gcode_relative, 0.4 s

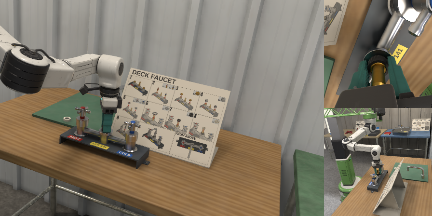R 428 -448 97, 0 0 -100, -94 -34 0, 33. Base. Camera -639 -658 606, 94 2 -35, 7 -99 14

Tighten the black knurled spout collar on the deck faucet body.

G91 G1 X-0.4 Y0.0 Z-0.3 A0.0 B0.0 C-44.5 S0.0
